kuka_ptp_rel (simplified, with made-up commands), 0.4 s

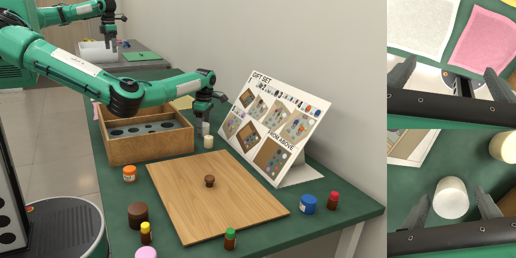R joints 60 28 -61 63 -120 90 -106, 725 -261 38, 0 -1 -100, -71 -70 1, 71. L joints 86 70 -75 126 -85 100 -115, 449 331 280, 0 0 -100, 17 -99 0, 110. Torso joints 671. Base. Camera 273 -1268 544, 34 84 -42, 93 -37 1

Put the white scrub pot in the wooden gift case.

R: PTP_REL {A1 0.00, A2 -0.01, A3 -0.02, A4 0.00, A5 0.01, A6 0.06, A7 0.02}
R: GRIP(31.0)
L: PTP_REL {A1 -0.01, A2 0.01, A3 0.02, A4 0.13, A5 0.03, A6 -0.01, A7 0.12}
